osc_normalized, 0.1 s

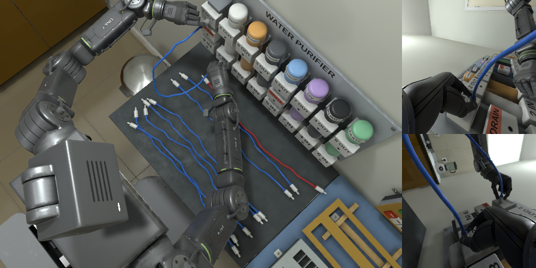R 588 185 150, 67 43 -61, 7 78 62, 3, tips 14 29 104, 13 51 105, 5 38 52, -8 36 47, -18 35 43. L 589 270 309, 67 -54 -51, 1 70 -72, 2, tips 14 -31 104, 13 -53 105, 6 -38 52, -9 -36 47, -19 -35 42. Base. Camera 183 -177 1286, 17 19 -97, 74 -67 0

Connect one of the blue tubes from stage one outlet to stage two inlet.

[-0.027, -0.015, 0.022, 0.000, 0.000, 0.000, 0.90, 0.000, 0.000, 0.000, -0.001, 0.007, 0.001, 0.000, 0.000, 0.000, 0.000, 0.000, 0.000, 0.000, 0.000, 0.000, -0.028, 0.019, 0.017, 0.000, 0.000, 0.000, 0.92, 0.000, 0.000, 0.000, 0.000, 0.000, 0.000, 0.000, 0.000, 0.000, 0.000, 0.000, 0.000, 0.000, 0.000, 0.000, 0.000, 0.000, 0.000]
